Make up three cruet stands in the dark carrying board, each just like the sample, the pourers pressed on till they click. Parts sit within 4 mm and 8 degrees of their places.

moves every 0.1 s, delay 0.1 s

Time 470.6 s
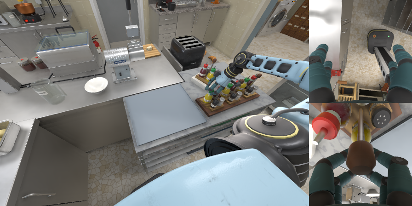C553 R583625371468594512466501406019t518484630i519519631m481504626r481495626e613547294 L384567256500600500587500549111t519566631i519434631m481434631r481566631e395519181 E470552

R501502500t500538473i500447451m500462462r500538461
R500495498t501541468i500445443m500460455r500541454
R500493498
Rt501540469
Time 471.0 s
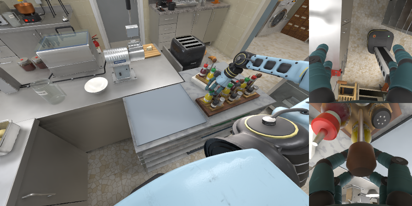C553 R583624370468594512466500406018t519485629i519519631m481504626r481495626e613547293 L384567256500600500587500549111t519566631i519434631m481434631r481566631e395519181 E470552

Ri500445443
hold
hold
hold
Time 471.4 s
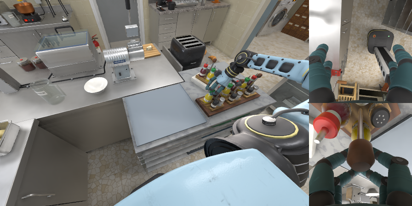C553 R583623369468594512466500406018t520486629i519520631m481504626r481495626e613546292 L384567256500600500587500549111t519566631i519434631m481434631r481566631e395519180 E470552

Rt498538472i500446446m500461458r500540457
Rt499521490i500465482m500477484r500524484
R500498499t501500500i500501500m500501500r500499500
Rt501498500i500502500m500502500r500498500
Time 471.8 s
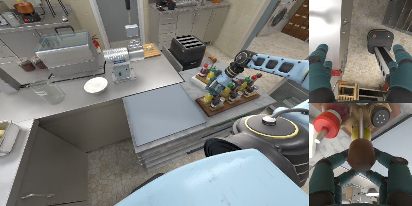C553 R583623369468594512466500406019t519485629i519521631m481504626r481495627e613547291 L384567256500600500587500549111t519566631i519434631m481434631r481566631e395519180 E470552

R500497499t501496500i500504499m500504500r500496500
R500497499t500491500i500506499m500512502r500488501
R500495499499500498500t499489501i500507499m500515503r500486503
R498490499496500491500t499492501i500502500m500515503r500486503
